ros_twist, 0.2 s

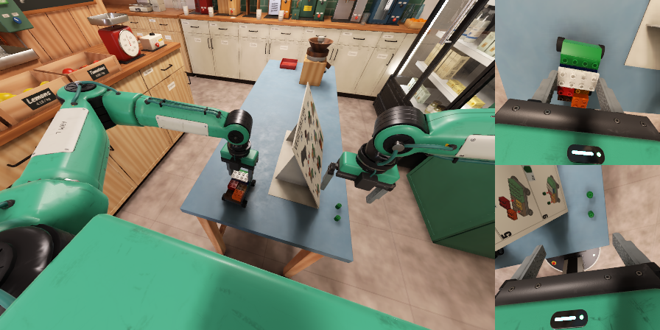R 439 -167 173, 0 0 -100, -6 -100 0, 110. L 462 154 95, 0 1 -100, -6 -100 -1, 63. Base. Head 17 50. Camera 129 23 574, 61 19 -77, 30 -95 0

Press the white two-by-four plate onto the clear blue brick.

right_twist: {linear: {x: 0.000, y: 0.000, z: 0.000}, angular: {x: 0.00, y: 0.00, z: 0.00}}
right_gripper: {position: 0.110}
left_twist: {linear: {x: 0.004, y: 0.000, z: -0.010}, angular: {x: 0.00, y: 0.00, z: 0.00}}
left_gripper: {position: 0.047}
cmd_vel: {linear: {x: 0.000, y: 0.000}, angular: {z: 0.00}}
head: {pan: 0.00, tilt: 0.00}
